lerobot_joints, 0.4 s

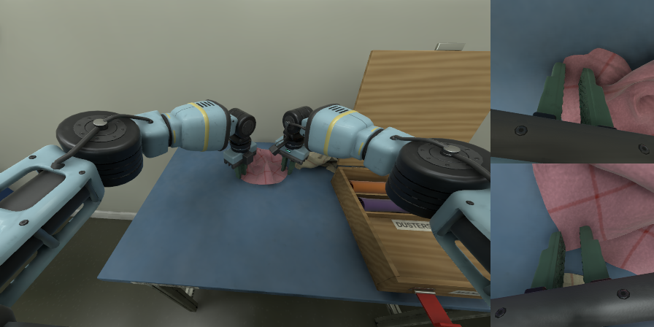R joints 119 7 -104 43 -80 80 -107, 669 -113 14, 1 -1 -100, 61 79 0, 17. L joints 123 5 -112 53 107 -76 -85, 634 60 14, 0 0 -100, 77 -64 0, 16. Torso joints 381. Base. Head 5 42. Camera 206 7 451, 74 6 -67, 9 -100 0
{"right_j1.pos": 119.1, "right_j2.pos": 7.0, "right_j3.pos": -104.2, "right_j4.pos": 43.3, "right_j5.pos": -80.1, "right_j6.pos": 80.2, "right_j7.pos": -106.9, "right_grip.pos": 16, "left_j1.pos": 123.4, "left_j2.pos": 4.6, "left_j3.pos": -111.9, "left_j4.pos": 52.7, "left_j5.pos": 107.0, "left_j6.pos": -76.0, "left_j7.pos": -84.9, "left_grip.pos": 15, "t1.pos": 381.4, "forward.pos": 0.0, "left.pos": 0.0, "turn_left.pos": 0.0, "pan.pos": 4.9, "tilt.pos": 41.9}

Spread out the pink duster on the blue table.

{"right_j1.pos": 118.6, "right_j2.pos": 5.7, "right_j3.pos": -104.3, "right_j4.pos": 40.9, "right_j5.pos": -80.0, "right_j6.pos": 80.7, "right_j7.pos": -107.9, "right_grip.pos": 12, "left_j1.pos": 123.0, "left_j2.pos": 4.1, "left_j3.pos": -111.8, "left_j4.pos": 51.5, "left_j5.pos": 107.0, "left_j6.pos": -76.1, "left_j7.pos": -85.5, "left_grip.pos": 10, "t1.pos": 381.1, "forward.pos": 0.0, "left.pos": 0.0, "turn_left.pos": 0.0, "pan.pos": 4.8, "tilt.pos": 41.9}
